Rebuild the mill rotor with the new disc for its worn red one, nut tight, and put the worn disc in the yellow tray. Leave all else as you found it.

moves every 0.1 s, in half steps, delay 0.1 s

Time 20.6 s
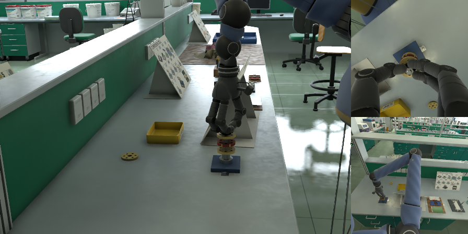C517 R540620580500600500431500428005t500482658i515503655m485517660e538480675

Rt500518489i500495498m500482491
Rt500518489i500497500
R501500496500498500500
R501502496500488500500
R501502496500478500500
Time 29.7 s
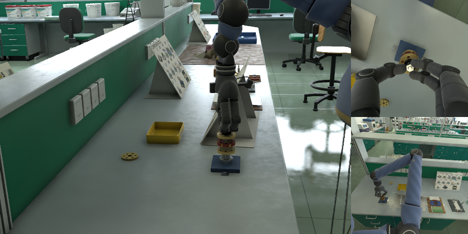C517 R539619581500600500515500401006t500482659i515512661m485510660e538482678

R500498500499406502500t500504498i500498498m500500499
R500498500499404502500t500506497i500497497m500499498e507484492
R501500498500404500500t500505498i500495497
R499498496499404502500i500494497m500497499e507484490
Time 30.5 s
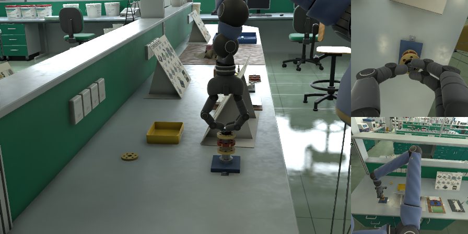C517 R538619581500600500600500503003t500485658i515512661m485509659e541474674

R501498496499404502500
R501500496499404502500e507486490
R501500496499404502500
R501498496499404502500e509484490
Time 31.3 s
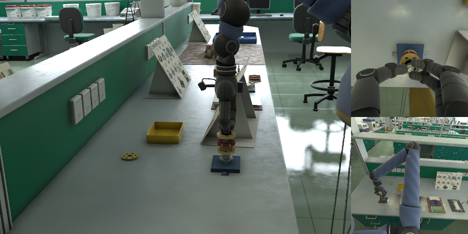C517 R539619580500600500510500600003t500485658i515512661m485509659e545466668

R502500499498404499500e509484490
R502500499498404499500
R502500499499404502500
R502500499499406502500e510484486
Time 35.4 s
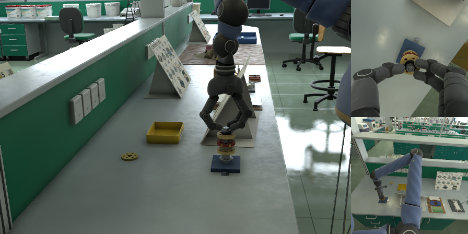C517 R538619581500600500599500513019t500479659i515520661m485520660e538481678

R502498501501596498500e492522512
R504498501501596498500
R504498499502596501500
R504498499502596501500e494518507
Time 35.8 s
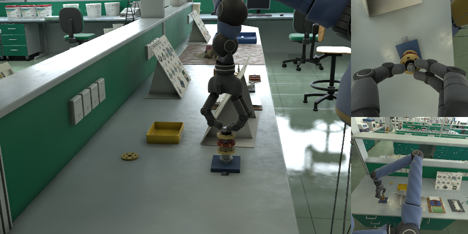C517 R538618581500600499583499444019t500479659i515520661m485520660e537485680

R505498497500594500500
R504498499500592500500e495518509
R504500499501590498500e499502502
R502498499501590498500e502496501
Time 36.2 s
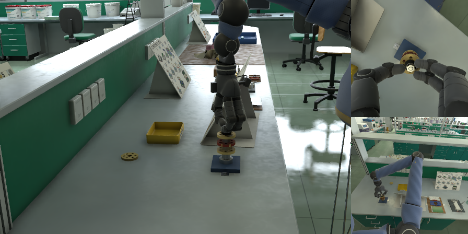C517 R539618582500600500526500403019t500479659i515520661m485520660e536489681

R503496497500592500500
R505498497500590500500t500503500i500496499m500497500e495518509
R504500499500560500500t500505500i500494499m500495500
R502500499
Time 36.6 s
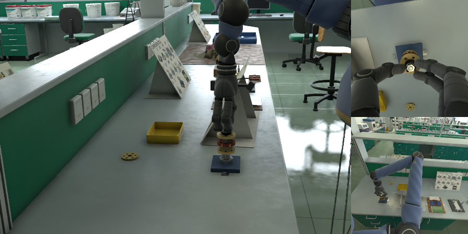C517 R539619581500600499459500409018t500479659i515520661m485520660e535489682

Rt500504500i500495500m500495500
Rt500503500i500495500m500495500
Rt500503500m500495500
R502498499500496500500t500499500i500495500m500495500
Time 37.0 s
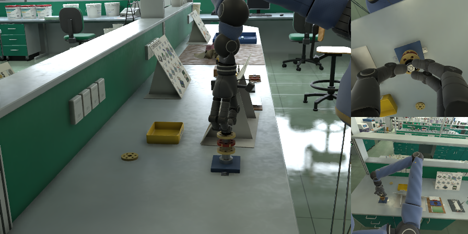C517 R539619581500600499451499413007t500484659i515514660m485514660e535490682

R502498499500464500500i500495500m500495500
R500498500502428501500t500501499i500499499m500500499e503490497
R500500500502408501500t500504498i500498498m500500499
R500500500500402500500t500506497i500497497m500499498e505486497
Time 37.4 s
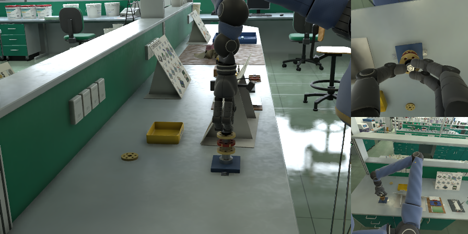C517 R539619581500600499475500403005t500483659i515512661m485510660e536489681

R500498500499404502500i500496498m500498499
R501498498499404502500i500495498m500497499e506486495
R501498498500404500500
R501498498500404500500e506486495
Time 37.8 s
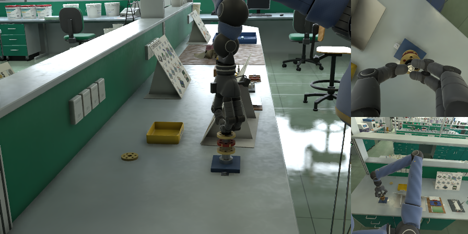C517 R538619581500600500546500411004t500486658i515513660m485511660e537485680

R502498499499404502500
R503498497499404502500i500494497e506484493
R502498499499404502500
R502498499499404502500e506486493
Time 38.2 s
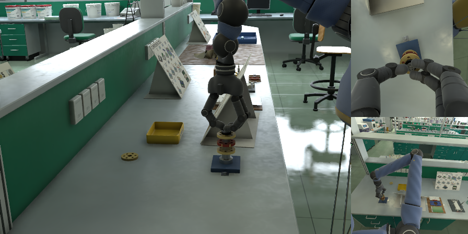C517 R538619581500600500593500463003t500486658i515513660m485511660e538481678

R502498499500406500500
R504498499500406500500e507484490
R504498499499404502500
R504498499499404502500
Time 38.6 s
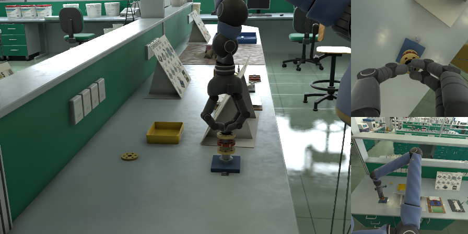C517 R538619580501600500594500533003t500485658i515512660m485510660e540477676

R504498499500404500500e507486492
R504498499500404500500
R504498499499404502500e509482490
R504498499499404502500
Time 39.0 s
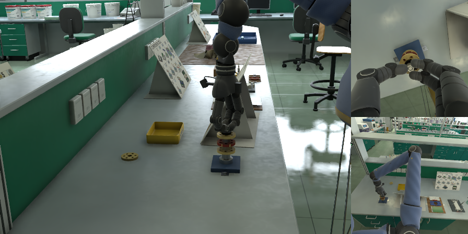C517 R538618580501600500549500587003t500485658i515512660m485510660e541474673

R504498499499404502500e509484492
R504498499500406500500
R504498501500406500500e509484492
R504498501500404500500
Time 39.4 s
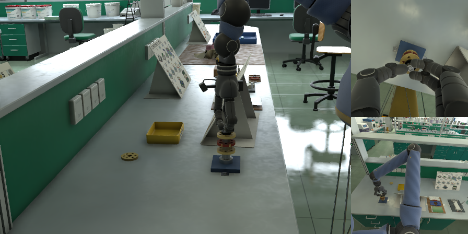C517 R539618580500600500479500598003t500485658i515512660m485510660e543469670

R504500501498404499500e510484495
R504500501498404499500
R504498501499404502500
R504498501499404502500e509486490
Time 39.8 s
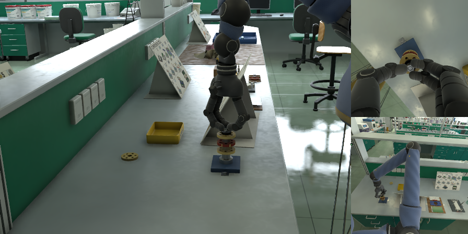C517 R539618580500600500420500560003t500485658i515512660m485510660e546465668

R504500501500404500500
R504498501500412500500t500503499i500496498
R504498501500446500500t500501500i500499500m500499500e506492495
R504498501500480500500t500499500i500501500m500501500
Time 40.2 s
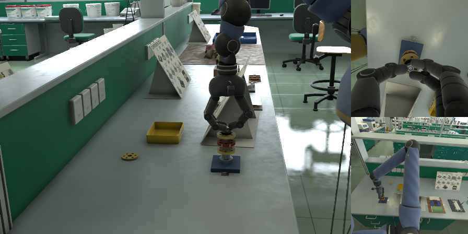C517 R539618581500600500400500494004t500485658i515512660m485510660e548461666

Rt500497500i500502500m500502500
R502498499t500496500i500503500m500504500
Rt500495500i500504500m500505500
Ri500507499m500509500
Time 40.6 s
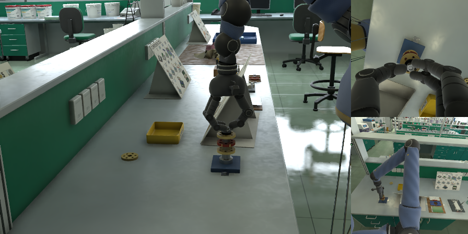C517 R539618581500600500401500485008t500482658i515514660m485512660e549460665

Rm500507500
Ri500504500
R502498499500506500500i500501500e491512508
R502498499500540500500e474542532
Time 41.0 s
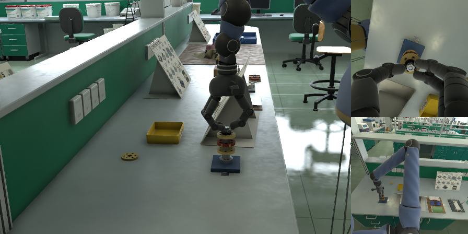C517 R539618581500600500401500486018t500479658i515520660m485520660e549460665

R501498496500576500500
R501498498500592500500
R502496494502594501500
R504498495502596499500
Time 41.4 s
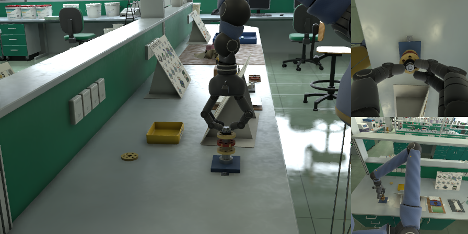C517 R539618581500600499405500532019t500479658i515520660m485520660e545467671

R502498494501596498500e488524511
R501498498500596500500
R501498498500596500500
R501498498502596501500e489522509
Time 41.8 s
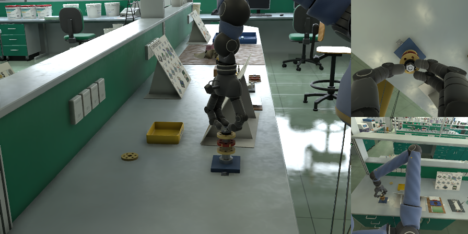C517 R539618580500600500442501582019t500479658i515520660m485520660e542472673

R499498498502596501500
R499498496500594500500e491518510
R501498498500594500500
R500498500500596500500
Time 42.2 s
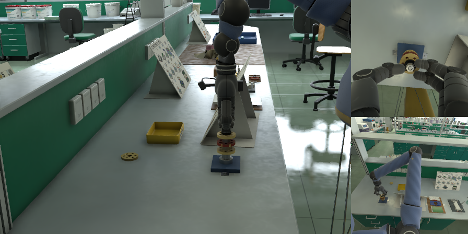C517 R539618580500600500519500598019t500479658i515520660m485520660e540476675

R500498500500596500500e492522512
R500498500501596498500
R502498499502596499500e491520508
R502498501502596499500
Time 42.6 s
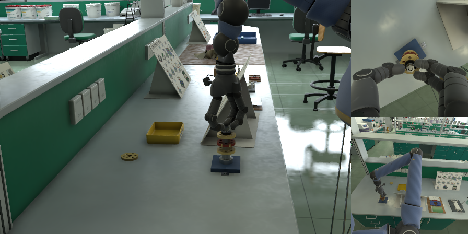C517 R538618581500600499579500561019t500479658i515520660m485520660e539480678

R502498499500594500500e495516511
R502498501500594500500
R504498501502596501500
R504498501502596501500e491524510
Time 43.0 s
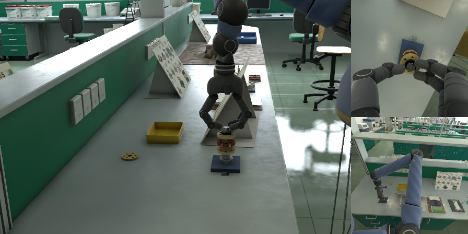C517 R538618581500600499600500494019t500479658i515520660m485520660e537483679

R502498501500596500500e495518511
R502498499500594500500
R504498499501594498500e493520508
R504498499501592498500e498510506
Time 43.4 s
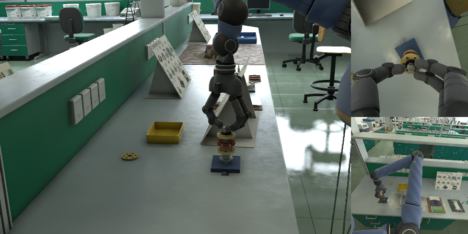C517 R538618581500600500571500430019t500479658i515520660m485520660e536487681

R504498499500592500500e501498502
R504498499500594500500
R504498499500596500500e496514507
R504500499501596498500
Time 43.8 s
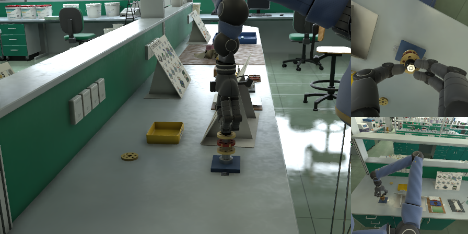C517 R539618581500600499509499400019t500479658i515520660m485520660e536488682

R503496497501588498500t500504500i500496500m500496500
R503498497500554500500t500505500i500495500m500495500e497512503
R502500499502520501500
Rt500503500i500495500m500495500
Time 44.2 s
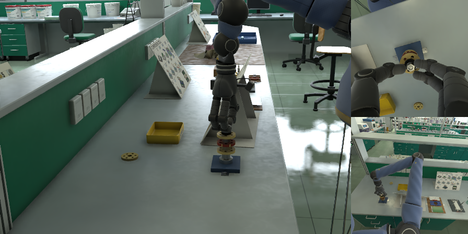C517 R539618581500600499452500412014t500481658i515518660m485518660e535491682

Rt500503500i500495500m500495500
R502500499i500495500m500495500
R502500499500492500500t500498500i500495500m500495500
R502498499500460500500i500495500m500495500
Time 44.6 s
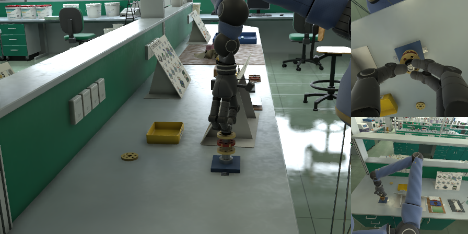C517 R539618581500600500450500413006t500485658i515513660m485512660e535491682

R500498500499424502500t500499500i500499500m500500499e505492504
R500500500499408502500t500503499i500498498m500500499
R500500500500404500500t500505498i500497497m500499498e504488499
R500498500500402500500t500506498i500496498m500497499
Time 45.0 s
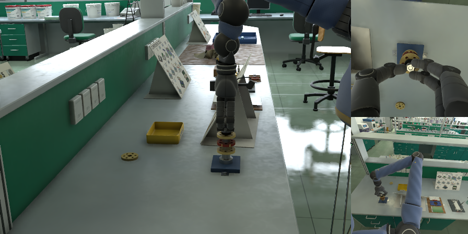C517 R539618581500600500494500400006t500483658i515513661m485510660e535489681

R501498498499404502500t500504498m500497499e505484497
R501498498499404502500i500494498
R501498498500404500500m500496498e506486495
R501498498500404500500
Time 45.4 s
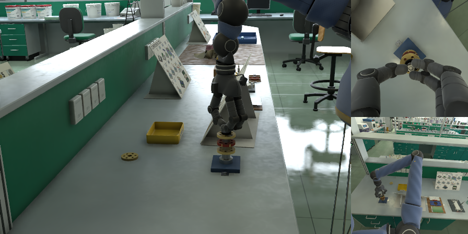C517 R538618581500600500562500421003t500485658i515513660m485510660e537485680

R502498499499404502500i500494497e506486493
R502500499499404502500t500503499
R502500499499404502500e506484493
R502498499500404500500
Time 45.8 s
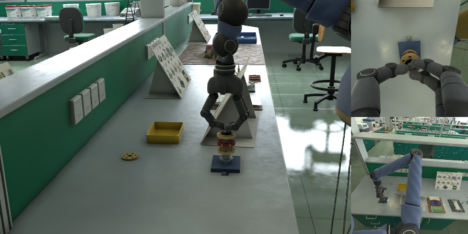C517 R538618581500600500598500481003t500485658i515513660m485510659e538482678

R502498499500404500500e506486493
R502498499499404502500
R502498499499404502500e508484494
R502498499499406502500
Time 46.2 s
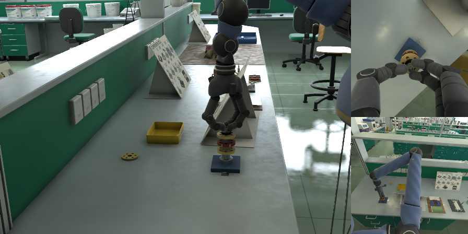C517 R538618580500600500586500551003t500485658i515512660m485510659e539478676

R502498499500406500500e508484494
R502498499500404500500
R502498499499404502500e508484494
R504498501499404502500
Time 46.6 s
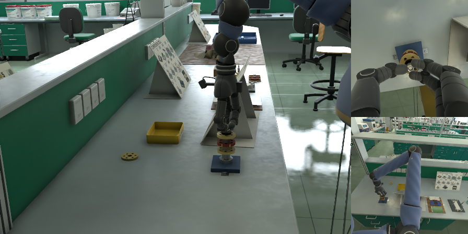C517 R539618580500600500532500595003t500485658i515512660m485510659e541474673

R504498501500404500500e508484494
R502500501500404500500
R504498499498404499500e508484494
R504498501498404499500
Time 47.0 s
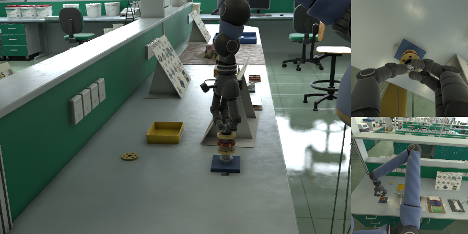C517 R539618580500600500462500592003t500485658i515512660m485509659e543470671

R504500501500404500500e509484490
R504500501499406502500
R504500501499406502500
R504500501500404500500e509484490
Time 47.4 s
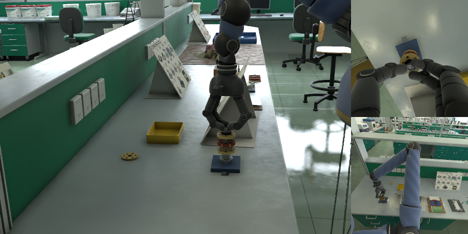C517 R539618581500600500410500544003t500484658i515512660m485509659e546465669

R504498501500412500500t500503499i500497499m500498500
R504498499500448500500t500501500i500499500m500499500
R502498499t500499500i500501500m500501500
R502498499500498500500t500497500i500502500m500502500
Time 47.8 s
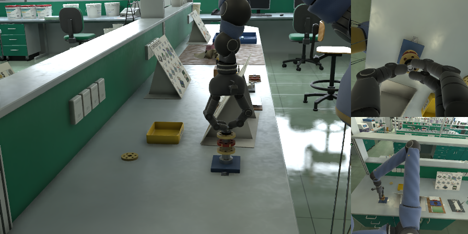C517 R539618581500600500401500488004t500485658i515512661m485509659e548462667

Rt500496500i500504500m500504500
Rt500495500i500506500m500506500
Rt500495500i500507499m500510500
Rt500498500i500505499m500508500
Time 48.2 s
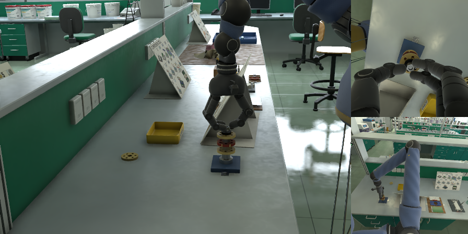C517 R539618581500600499401500487011t500481658i515516661m485512659e548462667

Ri500502500m500505501
R502498499500510500500e491514508
R502498499500544500500e475542528
R501498496500578500500
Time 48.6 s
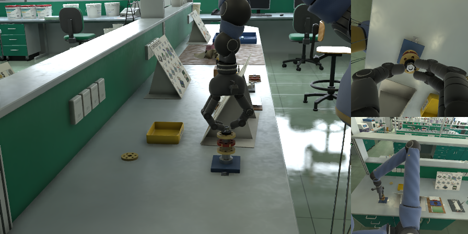C517 R539618581500600500401500490019t500478658i515520660m485520660e547463668

R501500498501594498500
R501498496502596499500
R504496495502596501500
R502496494502596501500e491520510
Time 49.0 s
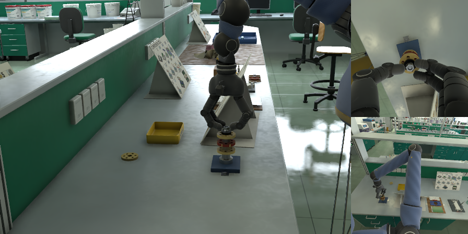C517 R539618581501600500414501551019t500479658i515520660m485520660e543471672

R501498496500596500500
R501500498500596500500e491520510
R501498498500596500500
R499498498502596501500
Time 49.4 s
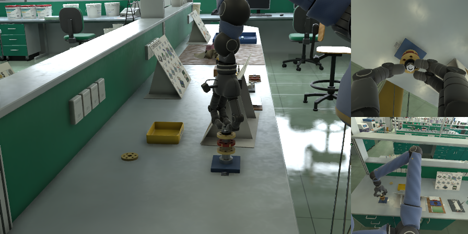C517 R539618580500600499470501595019t500479658i515520660m485520660e541475675

R499498498502596501500e489522509
R501498498500596500500
R501498498500596500500e492520512
R502498501501596498500
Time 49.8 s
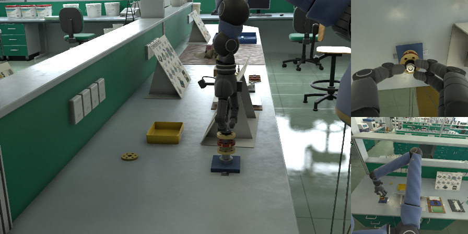C517 R538618580500600499541501591019t500479658i515520660m485520660e539479677

R502498501501596498500e493518510
R502498501500594500500
R500498500502596501500
R502498501502596499500e493520510
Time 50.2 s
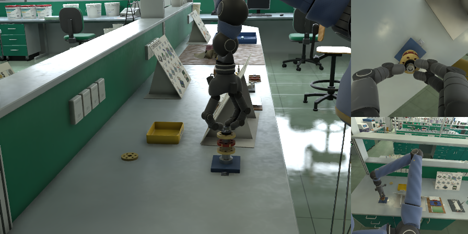C517 R538618581500600499591500542019t500479658i515520660m485520660e538482679

R502498499500596500500
R502498501500596500500e495520511
R504498501500596500500
R504498499501596498500
